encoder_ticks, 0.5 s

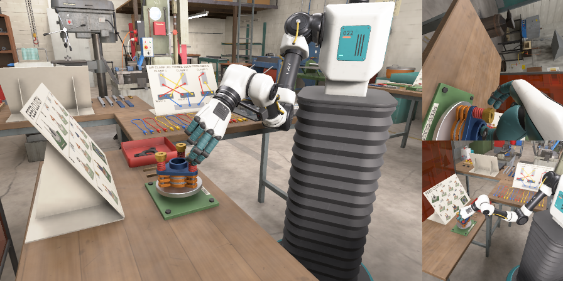R joints 27 4 96 -10 -72 -37, 589 -327 126, 23 -57 -79, 93 38 0, 39, tips 15 19 124, 23 74 125, 6 74 125, -10 40 66, -21 39 60. Torso joints 397. Base. Camera 1135 -44 373, -87 -38 -33, -40 92 1
2350,2092,3137,1931,1224,1628,39,15,19,124,23,74,125,6,74,125,-10,40,66,-21,39,60,397,0,0,2048

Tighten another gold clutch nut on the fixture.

2358,2093,3141,1932,1213,1626,40,14,19,124,23,74,125,6,74,125,-10,40,66,-21,39,59,397,0,0,2048
